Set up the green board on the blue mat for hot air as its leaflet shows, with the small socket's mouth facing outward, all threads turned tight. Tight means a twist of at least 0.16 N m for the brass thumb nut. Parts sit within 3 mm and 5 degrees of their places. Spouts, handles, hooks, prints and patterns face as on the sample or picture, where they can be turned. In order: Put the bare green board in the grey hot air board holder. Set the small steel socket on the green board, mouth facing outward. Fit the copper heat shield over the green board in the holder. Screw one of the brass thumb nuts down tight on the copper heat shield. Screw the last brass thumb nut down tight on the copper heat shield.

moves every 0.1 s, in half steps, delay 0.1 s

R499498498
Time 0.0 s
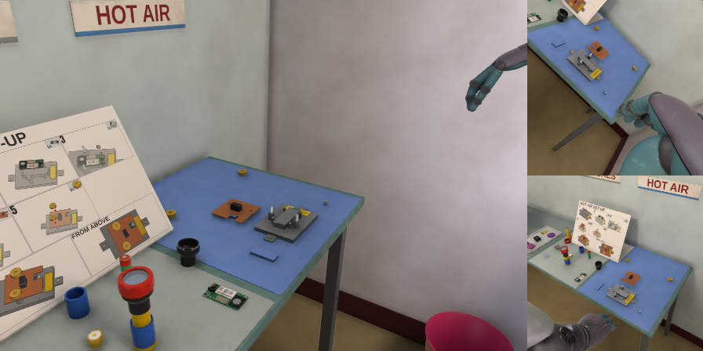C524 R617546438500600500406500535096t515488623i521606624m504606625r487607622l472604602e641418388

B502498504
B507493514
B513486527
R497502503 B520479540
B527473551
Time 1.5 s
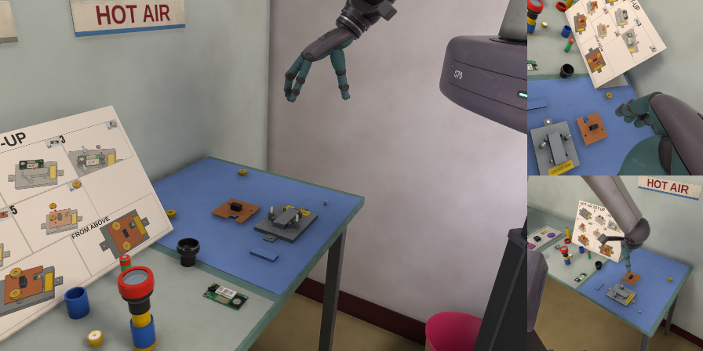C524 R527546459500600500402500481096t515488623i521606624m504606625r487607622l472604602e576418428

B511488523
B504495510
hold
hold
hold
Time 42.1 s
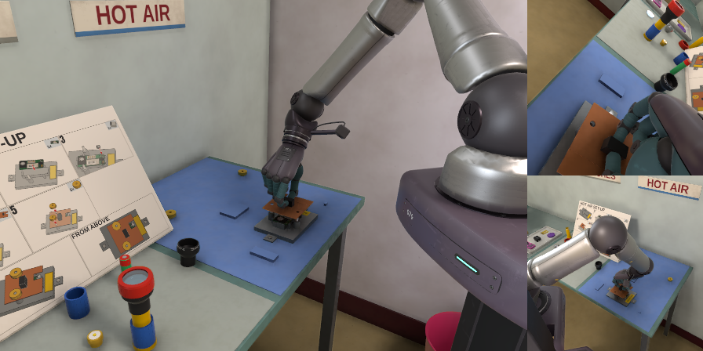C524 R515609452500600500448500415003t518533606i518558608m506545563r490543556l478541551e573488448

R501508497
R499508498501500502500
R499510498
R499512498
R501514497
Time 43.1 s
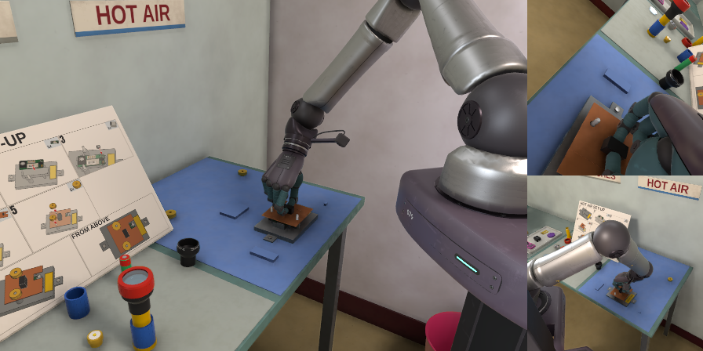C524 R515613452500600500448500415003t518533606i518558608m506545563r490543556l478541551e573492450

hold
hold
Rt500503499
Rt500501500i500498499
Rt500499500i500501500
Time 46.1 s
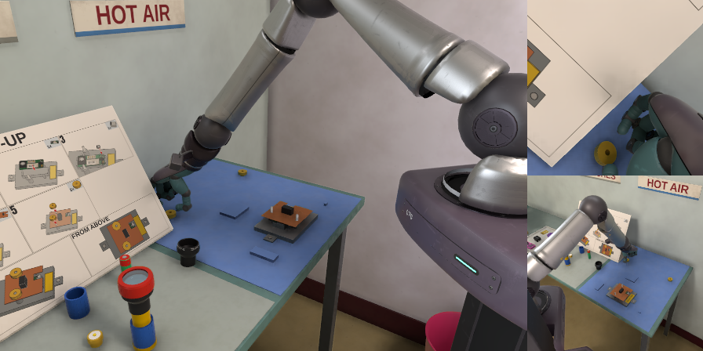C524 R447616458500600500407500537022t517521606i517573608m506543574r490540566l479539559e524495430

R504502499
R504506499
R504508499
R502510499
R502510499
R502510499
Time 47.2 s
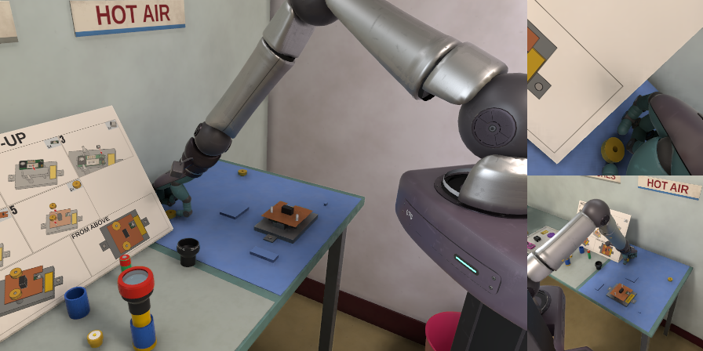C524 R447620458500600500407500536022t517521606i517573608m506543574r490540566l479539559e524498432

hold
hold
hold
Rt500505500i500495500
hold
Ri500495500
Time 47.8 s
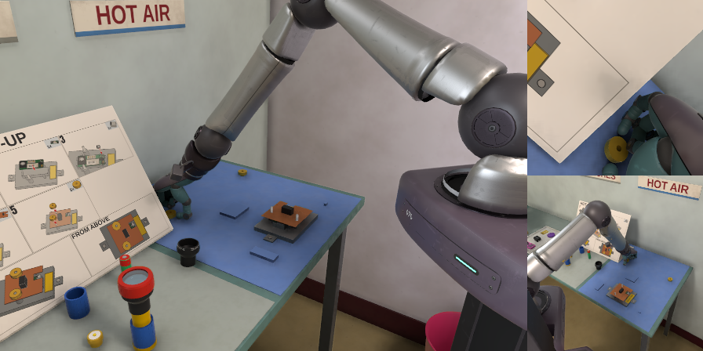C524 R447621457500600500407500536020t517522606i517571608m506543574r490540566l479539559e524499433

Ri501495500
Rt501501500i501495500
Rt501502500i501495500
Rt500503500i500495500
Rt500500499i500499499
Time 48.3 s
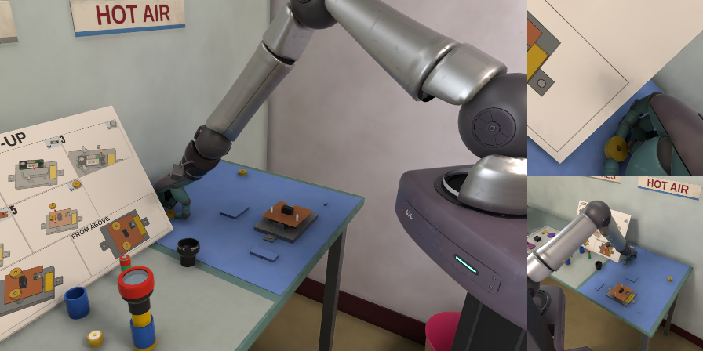C524 R447621457500600500407500536012t517526606i518564608m507543574r490540566l479539559e524499433

Rt500502499i501497498m500500498r500500498l500500498
Ri501497498m500500497r500500497
Rt500504499i500496498m500500497r500500497l500500497
R504496499m500500497r500500497
R502492499m500500497r500500497l501501498
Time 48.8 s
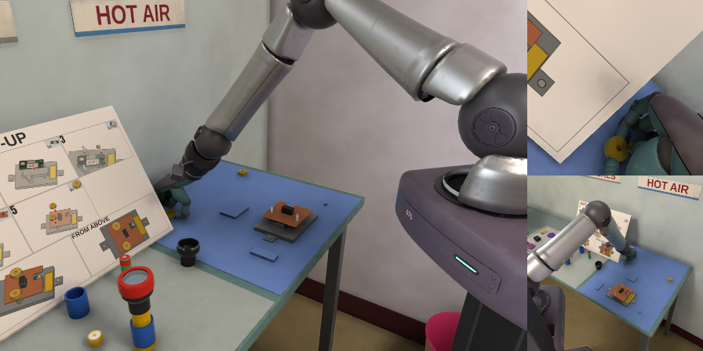C524 R447621457500600500407500536010t518528606i518563608m507543571r490540563l479539557e524499433

R503488501m500500497r500500497l501501498
R505482503
R517466513502502499500m500500497r500501498l500500498
R534448527502506499500
R563432547500512500500
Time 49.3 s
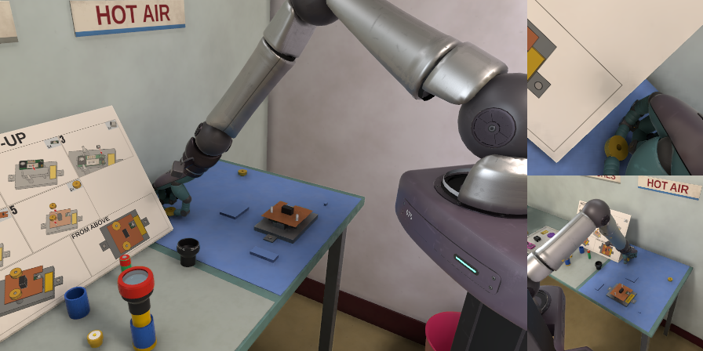C524 R447620458500600500407500536009t518529607i518563608m507544568r490540560l479540554e525497432

R589430562500518500500
R614442568500524500500
R628460559500528500500
R636478538500530500500
R637490515500530500500e613472537
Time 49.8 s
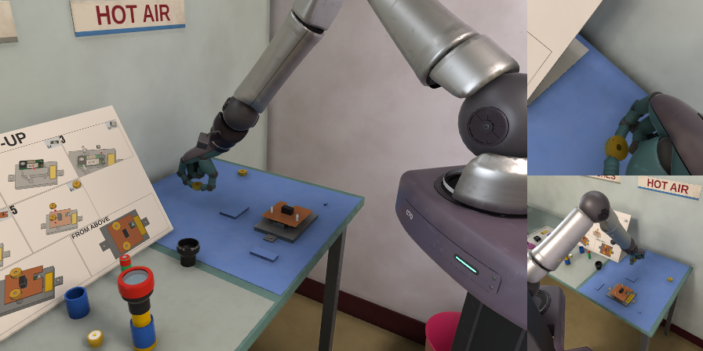C524 R465607470500600500412500548009t518529607i518563608m507544566r490541559l479540553e538485434

R636496485500530500500e618476533
R632498460500530500500e615480526
R626496434500528500500e604480515
R618498416499526498500e588482507
R598502414499522498500
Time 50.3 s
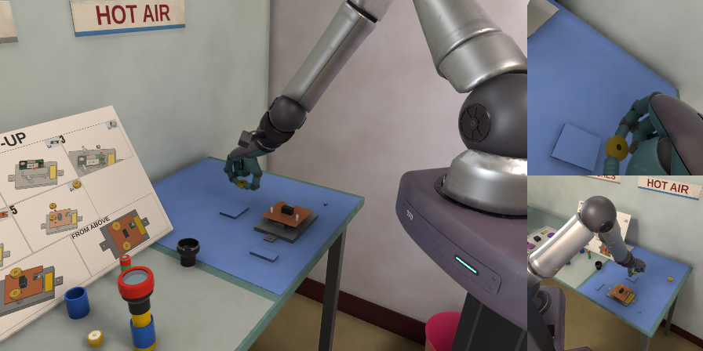C524 R492606467500600501425499566009t518529607i518563608m507544566r490541559l479540553e561480441

R576506423500518500500
R549510444500512500500
R526514464
hold
R504506492
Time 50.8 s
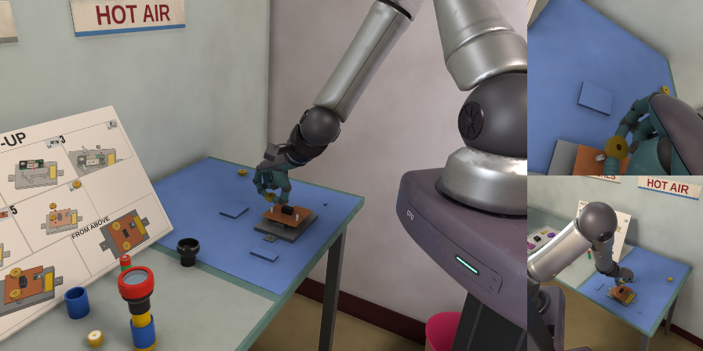C524 R507608454500600501433500574009t518529607i518563608m507544566r490541559l479540553e571480442

hold
hold
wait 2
R499504498
R501508497500502500500
R501512497
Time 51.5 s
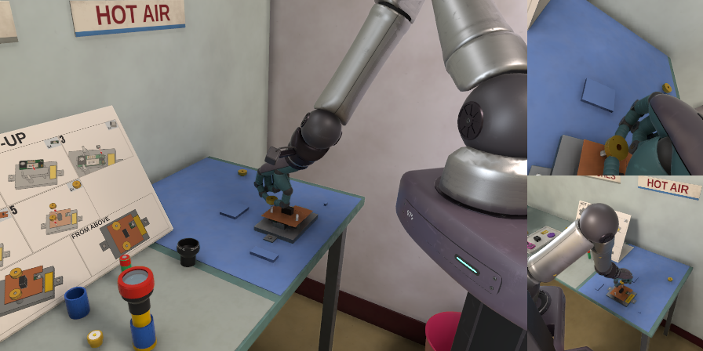C524 R507609453500600500433500574009t518529607i518563608m507544566r490541559l479540553e571481443

R502512499
R500512500500500500500
R500512500
R499512498500504500500
R501510497500510500500
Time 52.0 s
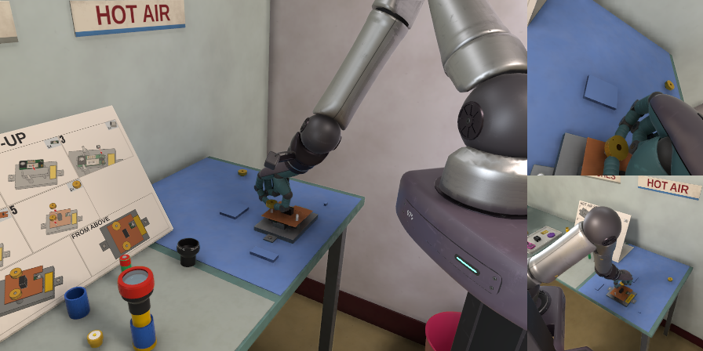C524 R507611453500600500434500575009t518529607i518563608m507544566r490541559l479540553e570483445

R501508497500522500500
R502504499500534500500e476510504
R501502497500544500500
R501500497500550500500
R501500497500552500500
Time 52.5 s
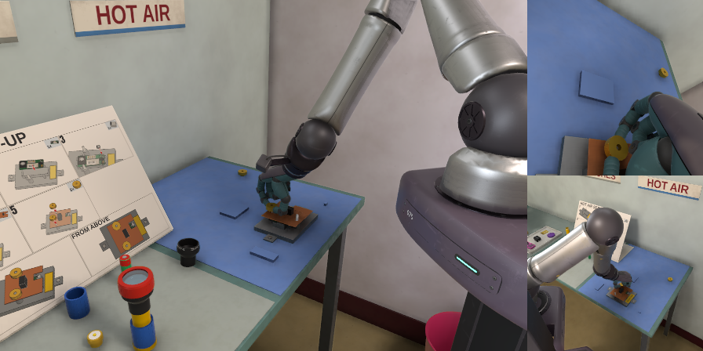C524 R507613453500600500447500585009t518529607i518564608m507544566r490541559l479540553e567486446

R501500497500552500500e461510498
R501500497502552499500
R501498497502550499500
R501498497500544500500
R501498497500536500500
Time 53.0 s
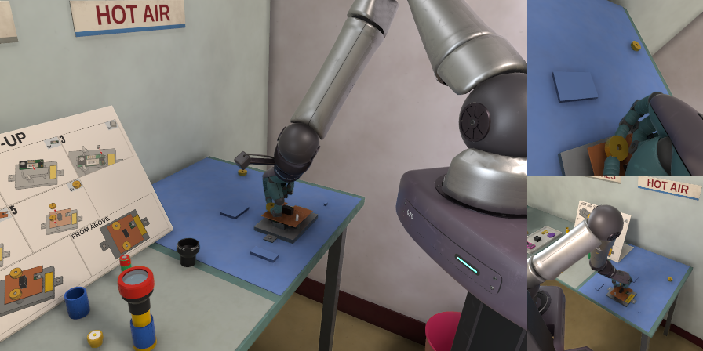C524 R507613452500600500481500598009t517529607i518564608m507544566r490541559l479540553e559487445

R501500497499524498500
hold
Rt499501498m500501500r499501499l500501500
hold
hold
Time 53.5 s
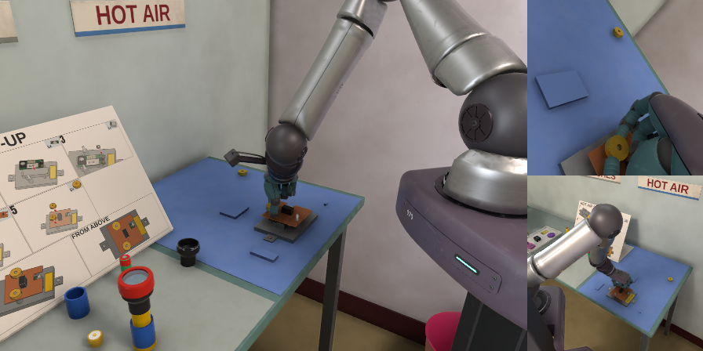C524 R507613452500600500497500600009t517529606i518564608m507544566r490541559l479540553e555488445

hold
R502498499501500502500t500501500i501497500
R501496502t500500501i500500501e509502503
R495496512t500498500i500502500
R489498518
R471498509
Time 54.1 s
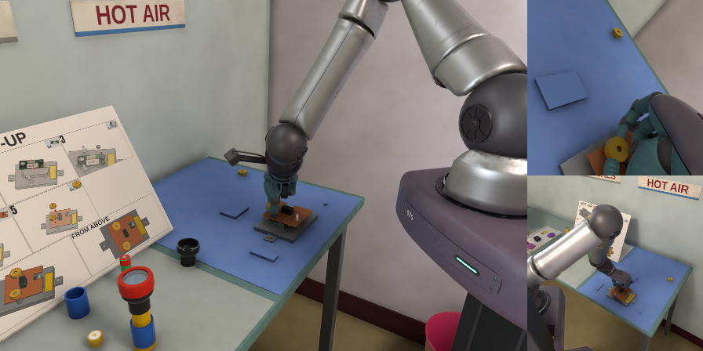C524 R507613453500600500497500600012t517528607i518564609m507544566r490542558l478541553e556489445

R460498492
R475498474
R505500463t500502499i500501500m500500501r500500501l500499501
R541500470t500501500m500499505r500498503e513494502
R561500487m500500506r501497504l501498503e533490506
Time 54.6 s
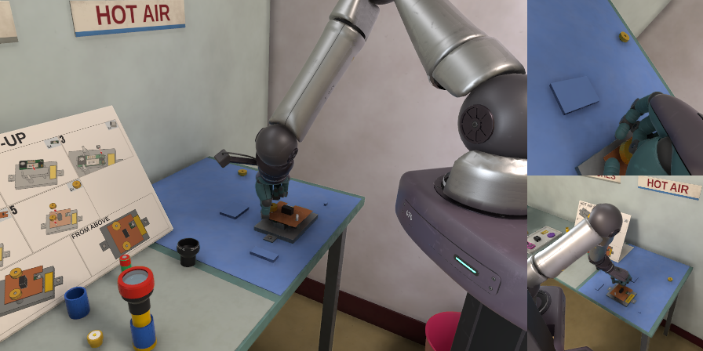C524 R503613450500600500497500600013t517527606i518566608m507544566r490542559l478541553e552489444

R566500508m500500505l501498503e542488507
R559502519r500500502e542490505
R524500530i500494498l500500502e527494504
R491500537i500498499m500500501r500500501e509502503
R459498528r500500502l500500502e485508500
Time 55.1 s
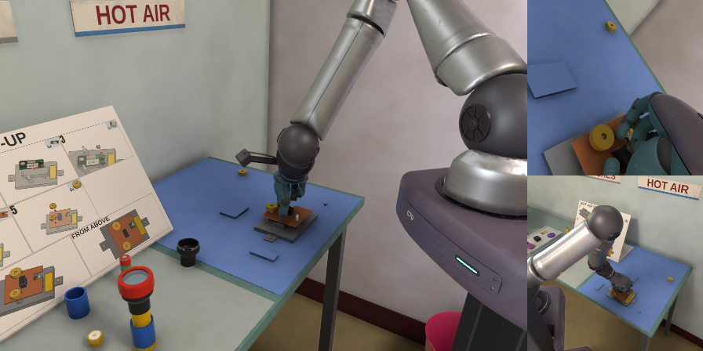C524 R512613453500600500497500600012t517527606i517566608m507544572r490540563l479539557e559488445

R441498513m500500502e468512500
R436498491t502501500e459514496
R440498477t507501500r500501501
R469500474t509503498
R507502464t503502499
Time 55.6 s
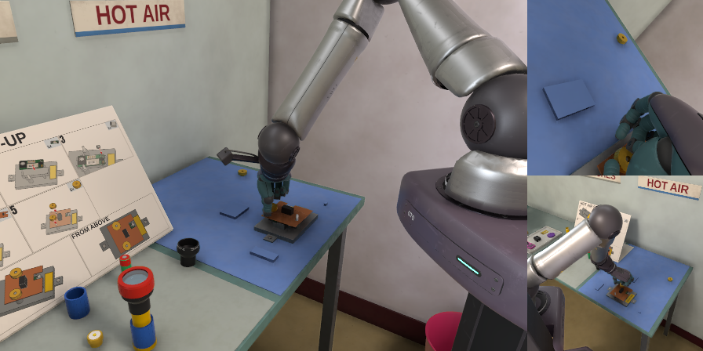C524 R502613453500600500497500600013t517527607i518566607m507544574r490540565l478539559e554490445

R543498469t500501500r500500501
R562498484t498500500l500500501e530488503
R565498506e542488507
R561502520
R526500529i500494498
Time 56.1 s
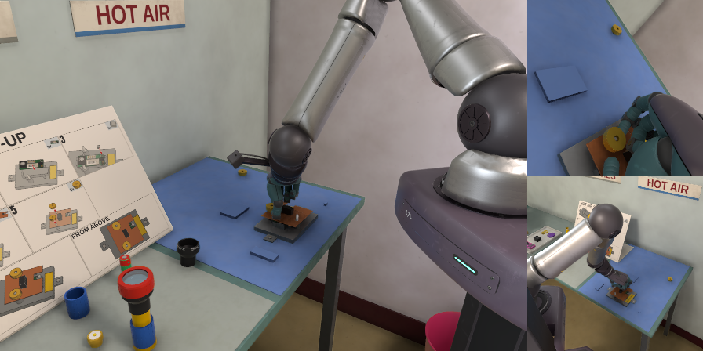C524 R510613451500600500497500600014t517528606i517569608m507544574r490540566l478539560e556488445

R491500537
R459500528i500500501
R441500513
R436498491i500501500
R440498477t507502500e461516496
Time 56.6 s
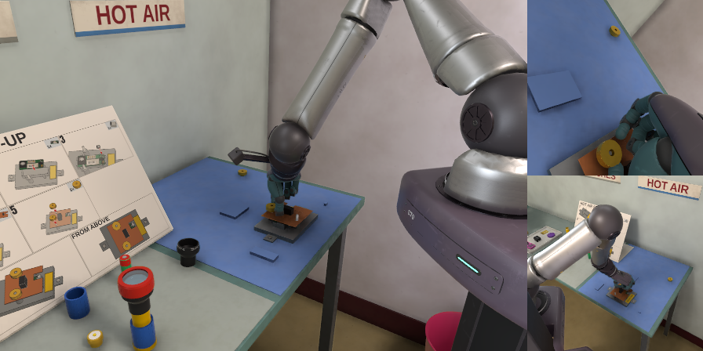C524 R508613454500600499497501600014t510526607i517566608m507544574r490540566l478539560e557488445

R468500472t509503499
R507502464t503502499
R543498471t500500499
R563498486t498500500
R565498506e542486505
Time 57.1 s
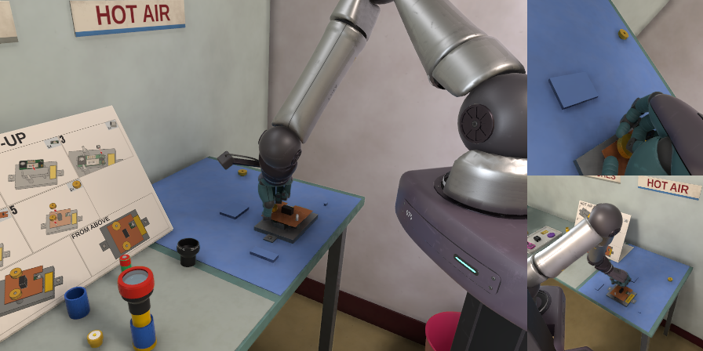C524 R505613450499600500497500600013t519528606i518569608m507544574r490540566l478539560e552489444

R561500518i500495499
R526500529i500494499
R491500537
R459500528i500499500
R439498513i500501500e470514499
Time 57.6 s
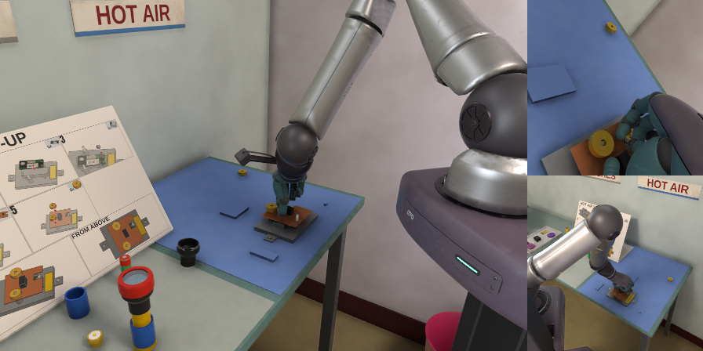C524 R511613455500600500497500600012t517528606i517565608m507544574r490540566l478539560e558487445

R436498491
R441498479t507502499
R469500474t508503498
R507502464
R543498469t500501500
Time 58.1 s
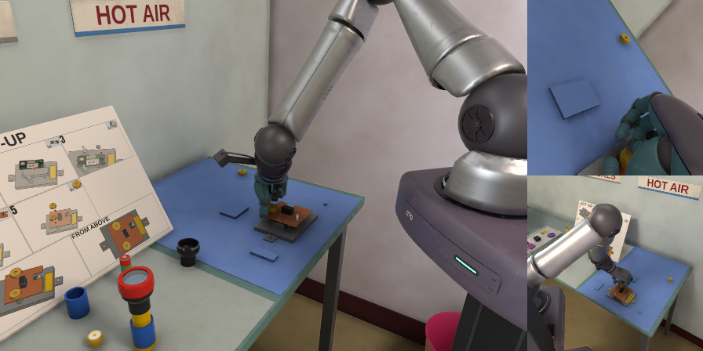C524 R502614452500600500497500600012t518528606i517566608m507544574r490540566l478539560e552490444

R562498484t499500500e531488505
R565498506
R561502518i500495498
R526500529i500494498
R491500537
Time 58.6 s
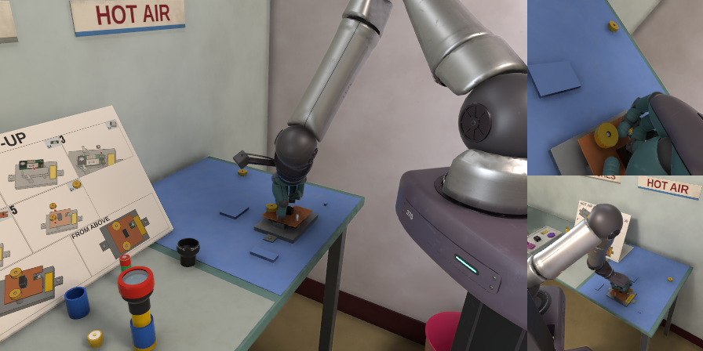C524 R512614451500600500497500600012t518528606i517567607m507544574r490540566l478539560e557488445

R459500528i500500501
R439498513e470514499
R436498491e463516497
R439498480e463516497
R469500474t508503498
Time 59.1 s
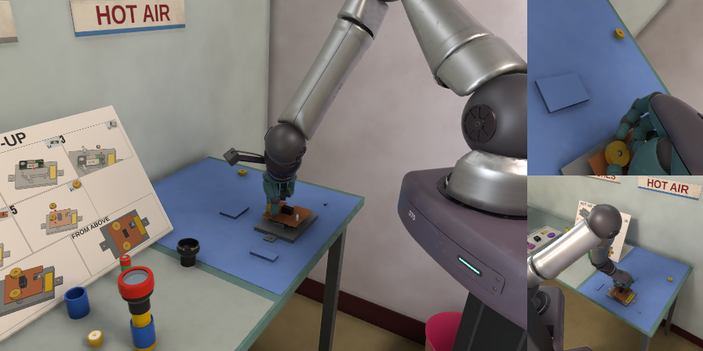C524 R506613454500600500497500600015t512525608i517566608m507544574r490540566l478539560e555489445

R507502464t502501499
R545498469
R562498484t499500500
R557498507i500500499
R547502516i500494498
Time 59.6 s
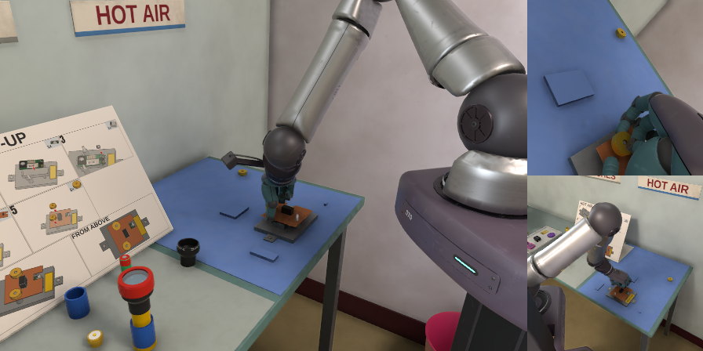C524 R506613450500600501497499600015t518528606i517571610m507544574r490540566l478539560e553488444

R524500515i500494498
R511500513
Ri500499500
Ri500501500
hold
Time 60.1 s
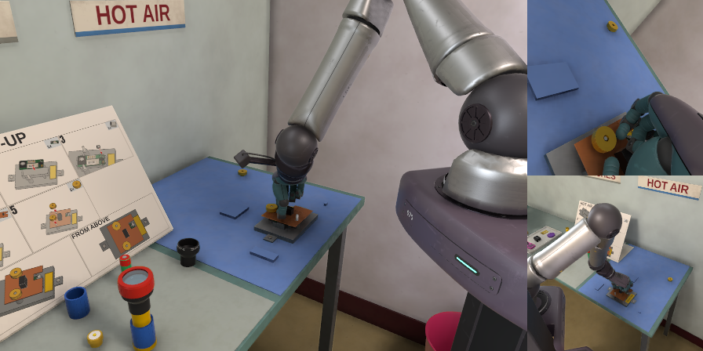C524 R512614452500600500497500600012t518528606i517566608m507544574r490540566l478539560e557487444

hold
R495498512e508504504
R486498523e506504504
R465498522e490508503
R447498511e473512500
R437498493e463514497
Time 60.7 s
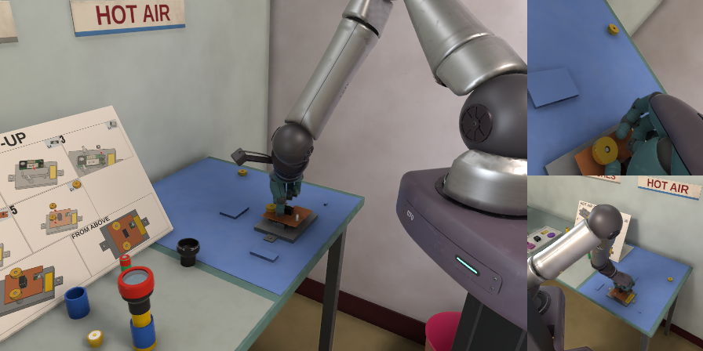C524 R510614455500600500497500600013t515527606i517567608m507544574r490540566l478539560e557488445

R441498479
R471500474t506503498
R509500463t502501499
R543500469t500501500
R565498485t499500500
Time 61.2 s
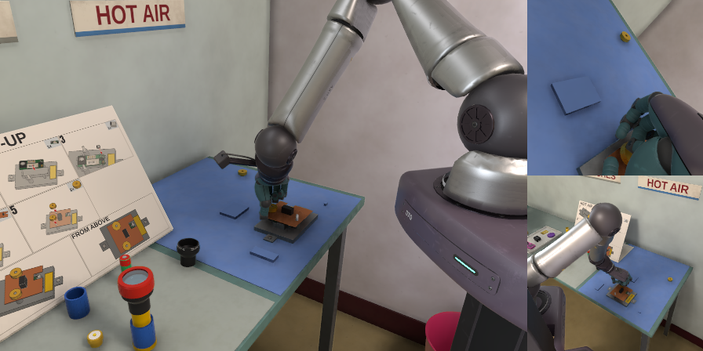C524 R503614450500600500497500600012t519528606i517567608m507544574r490540566l478539560e551489444

R565500506e540488506
R561502518i500495499e543490509
R524500530i500494499e528496508
R491498538e509502503
R459500528i500499500e485508500
